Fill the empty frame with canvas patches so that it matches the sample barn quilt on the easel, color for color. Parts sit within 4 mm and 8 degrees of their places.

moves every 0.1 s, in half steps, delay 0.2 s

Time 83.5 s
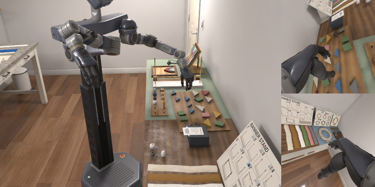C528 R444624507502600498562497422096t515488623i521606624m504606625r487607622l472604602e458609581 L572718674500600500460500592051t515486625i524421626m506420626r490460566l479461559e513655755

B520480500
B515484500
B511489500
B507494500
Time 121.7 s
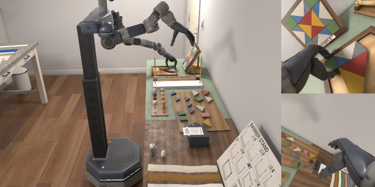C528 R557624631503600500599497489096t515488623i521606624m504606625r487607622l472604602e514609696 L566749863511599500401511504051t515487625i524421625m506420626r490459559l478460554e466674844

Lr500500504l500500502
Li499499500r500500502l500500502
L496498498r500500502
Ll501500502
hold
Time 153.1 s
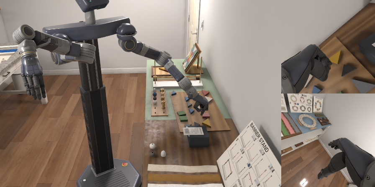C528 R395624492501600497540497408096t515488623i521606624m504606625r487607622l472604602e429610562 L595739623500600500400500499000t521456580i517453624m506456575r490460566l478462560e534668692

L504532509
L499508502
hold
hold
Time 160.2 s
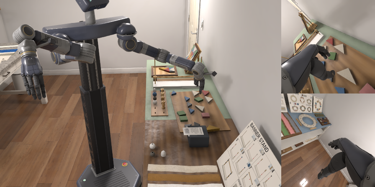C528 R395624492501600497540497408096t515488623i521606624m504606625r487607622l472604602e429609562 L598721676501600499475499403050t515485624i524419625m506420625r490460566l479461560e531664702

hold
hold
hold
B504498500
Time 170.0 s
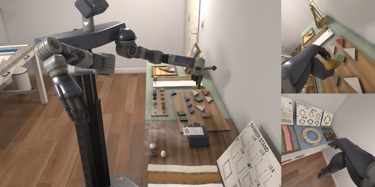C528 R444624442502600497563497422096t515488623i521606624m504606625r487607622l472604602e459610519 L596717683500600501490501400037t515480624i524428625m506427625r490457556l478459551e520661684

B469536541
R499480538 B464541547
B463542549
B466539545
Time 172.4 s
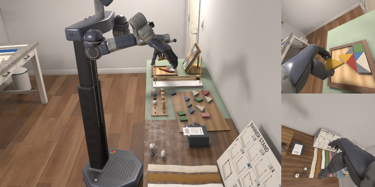C528 R525625554503600499592497462096t515488623i521606624m504606625r487607622l472604602e500610629 L542718838500600501539501408037t515480624i524428625m506427625r490457556l478459551e474661803

hold
hold
hold
L506522492508514502500
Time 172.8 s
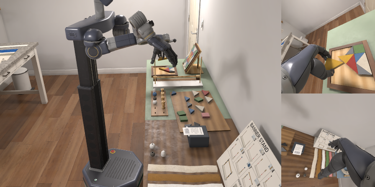C528 R525624556503600498592496462096t515488623i521606624m504606625r487607622l472604602e500609629 L541718840500600500540500408037t515480624i524428625m506427625r490457556l478459551e474661803

R496498500 L514550489513528505500
L518574487516540504500
L519586485519546503500e489528486
L512576486520540501500
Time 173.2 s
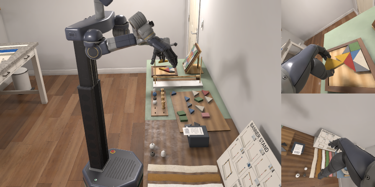C528 R525624556503600499592497462096t515488623i521606624m504606625r487607622l472604602e500609629 L544728838498600509521509403037t515480624i524428625m506427625r490457556l478459551e473666801

L503558490518530500500
L498530495509516500500
L496508498503506499500
hold
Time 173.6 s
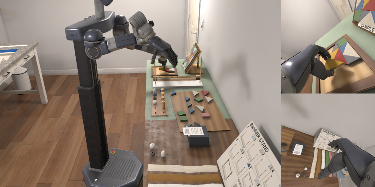C528 R525624556503600499592497462096t515488623i521606624m504606625r487607622l472604602e500609629 L547741836500598521498521402037t515480624i524428625m506427625r490457556l478459551e471670798

hold
hold
hold
L497506501
R496500498 L498518504
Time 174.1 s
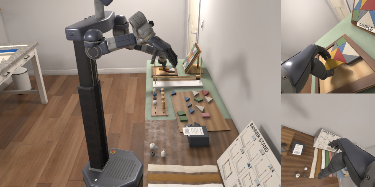C528 R525624556503600499592497462096t515488623i521606624m504606625r487607622l472604602e500609629 L546742837500598521498521402037t515480624i524428625m506427625r490457556l478459551e471670798

L498528504
L497530501
L500520500t502489498i498506499m501506498
L502506501
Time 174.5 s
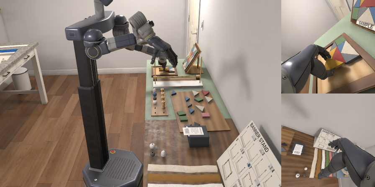C528 R525624556503600499592497462096t515488623i521606624m504606625r487607622l472604602e500609629 L546747838500598521498521402037t515480624i524428625m506427625r490457556l478459551e472672796

L500498500
hold
hold
Lt501491499i499505499m500504499
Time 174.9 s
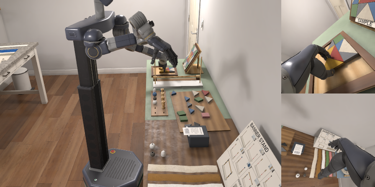C528 R525624556503600499592497462096t515488623i521606624m504606625r487607622l472604602e500609629 L547749838500598521498521402038t516480624i523428625m506427625r490457556l478459551e473673796

Lt500497500i500502500m500501500
Lt500501500i500499500m500499500
Lt500502500i500498500m500498500
Lt500502500i500497500m500497500
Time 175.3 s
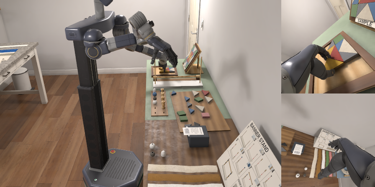C528 R525624556503600499592497462096t515488623i521606624m504606625r487607622l472604602e500609629 L547749838500598521498521402039t516482624i524427625m506427625r490457556l478459551e473673796

hold
L498498499
Li500499500m500499500r500501502l500501501
Li500499500r500503503l500502505
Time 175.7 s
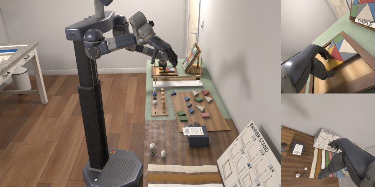C528 R525624556503600499592497462096t515488623i521606624m504606625r487607622l472604602e500609629 L547749838500598521498521402044t516483624i524424625m506424625r490457556l478459551e473673796

Li500499500r500501505
Lr500501503
Lt499500500r500499505l501500502
Ll501500502
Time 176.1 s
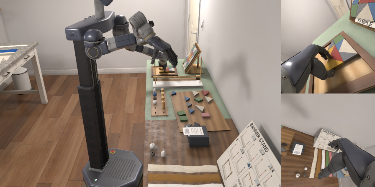C528 R525624556503600499592497462096t515488623i521606624m504606625r487607622l472604602e500609629 L547749838500598521498521402045t516484624i524424625m506423625r490459560l478461555e473673796

L498494499t500504500i500496500m500496500
L496478498t500506500i500494500m500494500r500500502l500500502e497488510
L496456498498500499500t500505500l500500502e489480517
L499430497491506500500i500497500m500497500r500501501e477470524
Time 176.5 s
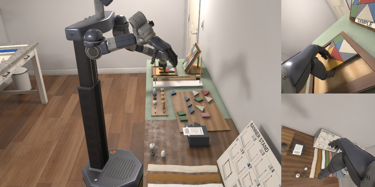C528 R525624556503600499592497462096t515488623i521606624m504606625r487607622l472604602e500609629 L547747838500598521498521402051t515487624i524420625m506420625r490458564l479461558e473672797

L504408488486514502500r500501501e469460529
L520416456484520501500e485466521
L539438419481522502500e511478510
L551462396482522504500e533488501
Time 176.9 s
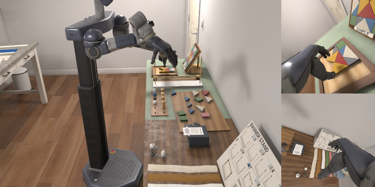C528 R524624556503600499592497462096t515488623i521606624m504606625r487607622l472604602e500609629 L549730833502599512488512401057t515489624i524417625m506417625r490459566l478461559e468665802

L556482387483522503500e547498492
L557494385490522502500e554502487
L555500384497522501500e562506480
L551502382500522500500e565508475
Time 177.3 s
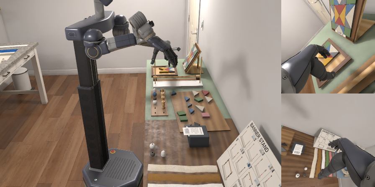C528 R525624556503600499592497462096t515488623i521606624m504606625r487607622l472604602e500609629 L562725808500600501471501404057t515489624i524417625m506417625r490459566l478461559e477663801

L549502382500522500500e566508468
L546502380498522499500e566508464
L542502378498522499500e566506459
L538502378500522500500e566504455
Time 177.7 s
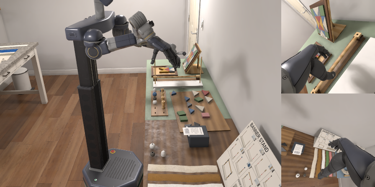C528 R525624556503600499592497462096t515488623i521606624m504606625r487607622l472604602e500609629 L573726782500600500455500410057t515489624i524417625m506417625r490459566l478461559e491665794

L536502377500522500500e566502451
L530502376500522500500e562504444
L524502375500522500500e560502441
L517502374498522499500e554500438
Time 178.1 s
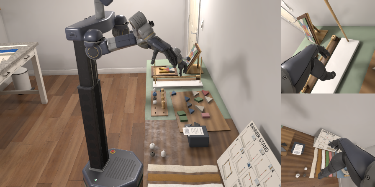C528 R525624556503600499592497462096t515488623i521606624m504606625r487607622l472604602e500609629 L581727754500600500441500419057t515489624i524417625m506417625r490459566l478461559e505666783

L512502371498522499500e550500433
L501502370501522498500e544502431
L494502371501522498500e539502428
L486502374498522499500e533502427
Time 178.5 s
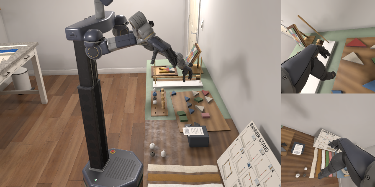C528 R525624555503600499592497462096t515488623i521606624m504606625r487607622l472604602e500609629 L584728725500600500428500431057t515489624i524417625m506417625r490459566l478461559e516666769

L477504374498522499500e528500427
L470504374500522500500e526500423
L466502377500524500500e520500421
L461502379500522500500e514498420
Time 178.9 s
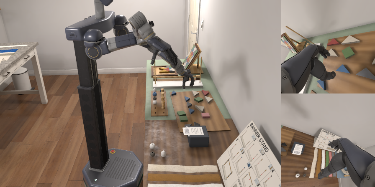C528 R525624555503600499592497462096t515488623i521606624m504606625r487607622l472604602e500609629 L579729697500600500417500444057t515489624i524417625m506417625r490459566l478461559e523666752

L456504379498522499500e510498415
L456506379498522499500e503498411
L457512382500522500500e496498408
L459526387500522500500e487502406
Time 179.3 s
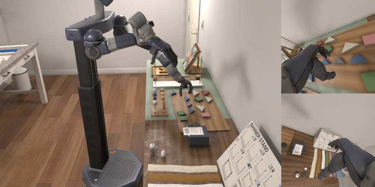C528 R525624555503600499592497462096t515488623i521606624m504606625r487607622l472604602e500609629 L570730669500600500409500459057t515489624i524417625m506417625r490459566l478461559e524666733

L463542398498520499500e479506413
L476556438498514499500e476512438
L490558479
L497538501498502499500
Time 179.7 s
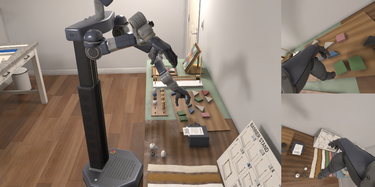C528 R524624555503600499592497462096t515488623i521606624m504606625r487607622l472604602e500609629 L563739648500600501404500473057t515489624i524417625m506417625r490459566l479461559e520667715

hold
hold
hold
hold
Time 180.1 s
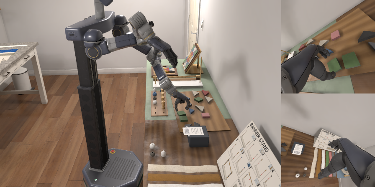C528 R525624555503600499592497462096t515488623i521606624m504606625r487607622l472604602e500609629 L563744648500600500404500473057t515489624i524417625m506417625r490459566l479461559e518669714

hold
hold
L498500504
hold
L500498504
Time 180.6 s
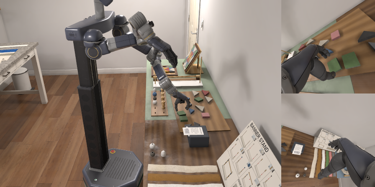C528 R524624555503600499592497462096t515488623i521606624m504606625r487607622l472604602e500609629 L562744648500600500404500473057t515489624i524417625m506417625r490459566l479461559e518669714

hold
hold
L496512503
L495526502499500502500
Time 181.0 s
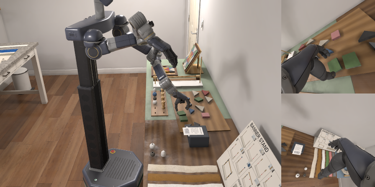C528 R524624555503600499592497462096t515488623i521606624m504606625r487607622l472604602e500609629 L563744648500600500404500473057t515489624i524417625m506417625r490459566l479461559e519669714

L496528500
L497520501
L498512504
L499506502
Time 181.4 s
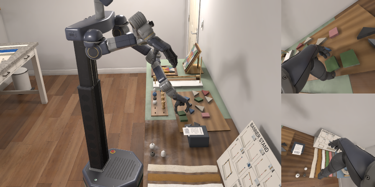C528 R524624555503600499592497462096t515488623i521606624m504606625r487607622l472604602e500609629 L562750648499600500404499473057t515489624i524417625m506417625r490459566l479461559e516671712

L499502502
hold
hold
hold
Lt500495500i500505500m500505500
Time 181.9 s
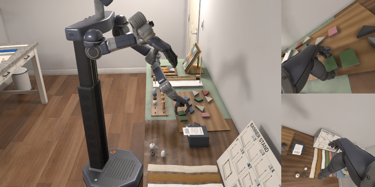C528 R524624555503600499592497462096t515488623i521606624m504606625r487607622l472604602e500609629 L562751648500600500404500473057t515489624i524417625m506417625r490459566l479461559e516671712

hold
Lt500495500i500505500m500505500
Lt500496500i500505500m500505500
Lt500501500i500505500m500505500
Lt500499500i500501500m500501500
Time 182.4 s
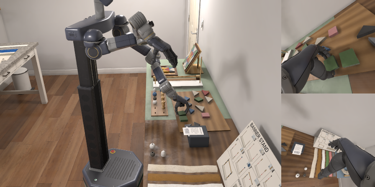C528 R524624555503600499592497462096t515488623i521606624m504606625r487607622l472604602e500609629 L562751648500600500404500473047t515485625i524423625m506423625r490459566l479461559e516671712

Lt500493499i500501499m500501499r500500499
Lt501487498i499502499m500502499r500500497l501500497
Lt501487498i499504499m500504499
Li499507500m500506499r500500497
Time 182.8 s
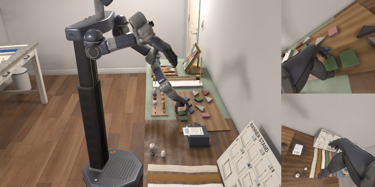C528 R524624555503600499592497462096t515488623i521606624m504606625r487607622l472604602e500609629 L562751648500600500404500473046t515484624i524423625m506423625r490459565l479461558e516671712

Lm500507499r500500497l501500498
Ll500500498
Lr500500497l500500498
L496488503i500506499l500500498
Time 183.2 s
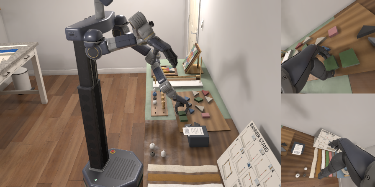C528 R524624555503600499592497462096t515488623i521606624m504606625r487607622l472604602e500609629 L562751648500600500404500473045t515483624i523424626m506424625r490460561l479461555e516671712

L496470503r500499497l500499498
L506454514
L518442539500502500500e529482549
L532448568500504500500r499499498l500499499e531482575
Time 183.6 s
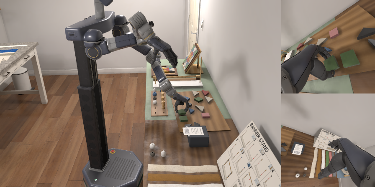C528 R524624555503600499592497462096t515488623i521606624m504606625r487607622l472604602e500609629 L563746649500600500404500473045t515484624i524424626m507424625r491459558l479460553e518670715

L545466597500506500500e523492595
L554480611500508500500e512496605
L556486614500508500500e504494601
L553488615500508500500e496492597
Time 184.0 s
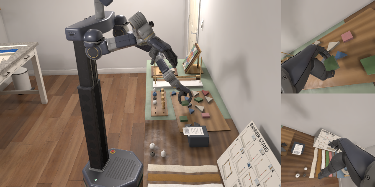C528 R525624555503600499592497462096t515488623i521606624m504606625r487607622l472604602e500609629 L573737668500600500402500478045t515484624i524424626m507424625r490458556l478459552e523668736

L548490617500508500500e488490593
L543490618500508500500e483488590
L537490620500508500500e476488587
L529488623500508500500e471488584
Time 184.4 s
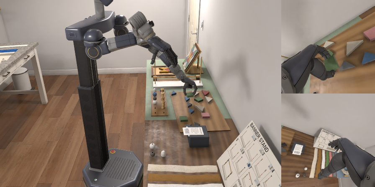C528 R525624555503600499592497462096t515488623i521606624m504606625r487607622l472604602e500609629 L584735694500600500401500484045t515484624i524424626m507424625r490458556l478459552e521665758

L522488624500508500500e465484581
L510490624500508500500e457484579
L501488626500508500500e449482577
L490488625500508500500e447480572
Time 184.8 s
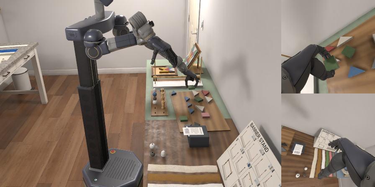C528 R525624556503600499592497462096t515488623i521606624m504606625r487607622l472604602e500609629 L590733721500600500400500490045t515484624i524424626m507424625r490458556l478459552e513662777

L484488624500508500500e442476569
L477488623500508500500e440472564
L473488623500508500500e440468557
L469490621500508500500e441464549
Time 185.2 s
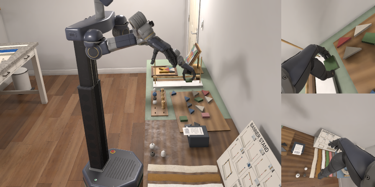C528 R525624556503600499592497462096t515488623i521606624m504606625r487607622l472604602e500609629 L588731750500600500400500497045t515484624i524424626m507424625r490458556l478459552e499657794

L468490620500508500500e445462542
L467488622500506500500e449466534
L465488621e450474528
L462488618
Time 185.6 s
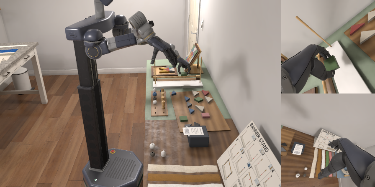C528 R525624556503600499592497462096t515488623i521606624m504606625r487607622l472604602e500609629 L581729777500600500400500502045t515484624i524424626m507424625r490458556l478459552e486649804

L458490618
L455492619
L456498617
L460516610e479534494
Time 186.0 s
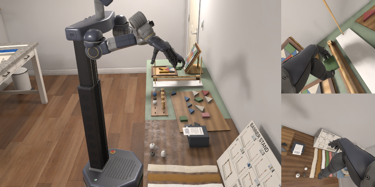C528 R525624556503600499592497462096t515488623i521606624m504606625r487607622l472604602e500609629 L573727804500600500400500502045t515484624i524424626m507424625r490458556l478459552e473649808

L464544596e498542486
L474562568
L487568529
L495552504
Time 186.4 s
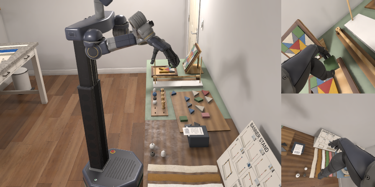C528 R525624556503600499592497462096t515488623i521606624m504606625r487607622l472604602e500609629 L566736826500600499400500502045t515484624i524424626m507424625r490458556l478459552e471659805

L497522496
hold
hold
hold
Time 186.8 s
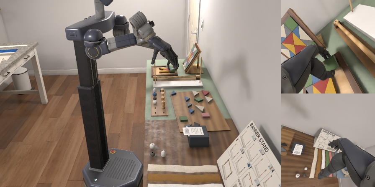C528 R525624556503600499592497462096t515488623i521606624m504606625r487607622l472604602e500609629 L566743826500600500400500503045t515484624i524424626m507424625r490458556l478459552e473663802

hold
hold
L499496497
L499496497
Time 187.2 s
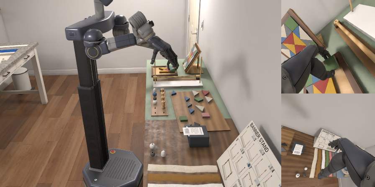C528 R525624556503600499592497462096t515488623i521606624m504606625r487607622l472604602e500609629 L566743826500600500400500503045t515484624i524424626m507424625r490458556l478459552e473663802

hold
hold
L499508497
L499518497
L499518497
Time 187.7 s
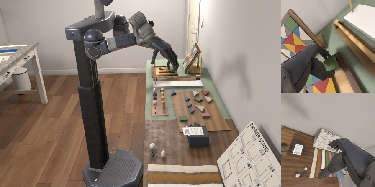C528 R525624556503600499592497462096t515488623i521606624m504606625r487607622l472604602e500609629 L566743826500600500400500503045t515484624i524424626m507424625r490458556l478459552e473664802

L498514499
L495508502
L492502503
L495506502
